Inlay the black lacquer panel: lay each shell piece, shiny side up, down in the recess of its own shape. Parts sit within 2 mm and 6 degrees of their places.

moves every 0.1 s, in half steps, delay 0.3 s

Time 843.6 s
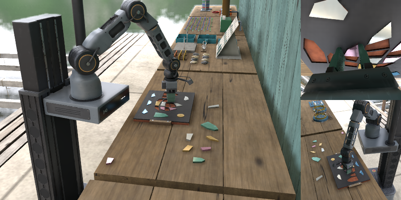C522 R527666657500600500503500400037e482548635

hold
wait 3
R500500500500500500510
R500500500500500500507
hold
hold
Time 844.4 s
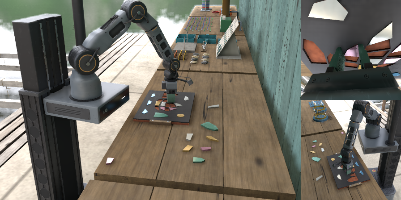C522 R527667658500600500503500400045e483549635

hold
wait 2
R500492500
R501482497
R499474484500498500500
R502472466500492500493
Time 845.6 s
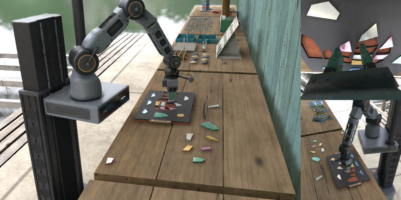C522 R528661650500600500509500400044e481544630

R509500365500470500500
R511500364497468499500
R510500367497468499500
R510500367500468500500
R512502366500470500500
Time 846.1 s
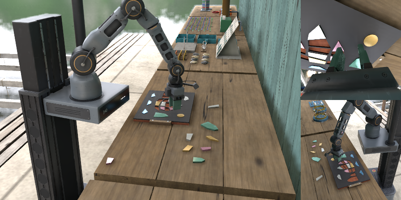C522 R530661614500600501537501407035e483541609

R512500366500470500500
R512500366497470499500
R511500364497468499500
R512502366498468501500
R511502373500472500500
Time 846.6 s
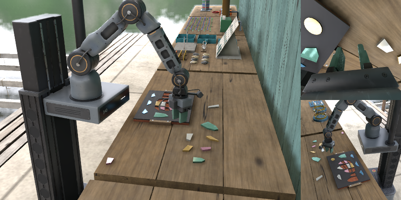C522 R533661579500600501561501421035e483544591

R510502383500474500500
R508504401499478498500
R507508423497482499500
R505514450498488501500
R504520472500494500500
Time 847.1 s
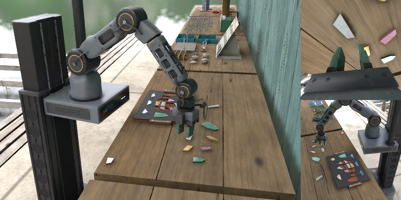C522 R535661549500600501578501438035e483551577

hold
R501504497
hold
hold
R500512500500500500494
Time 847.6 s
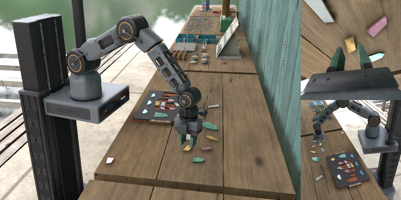C522 R536664537500600501584500445035e484557571

R500520500
R500524500
R500518500
R500512500
R500508500
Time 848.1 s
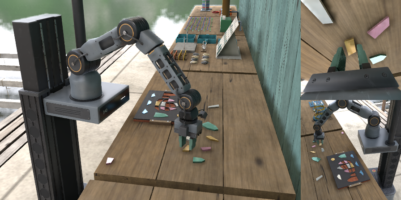C522 R536668537500600500584500445029e485559570

hold
hold
R500498500500500500493
hold
hold
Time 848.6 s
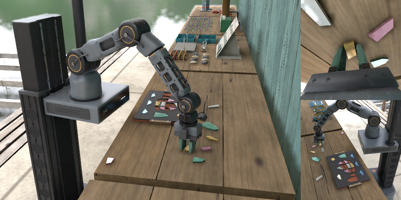C522 R535670537500600500584500445029e486560570

hold
hold
R500500500500500500493
hold
R500500500500500500493
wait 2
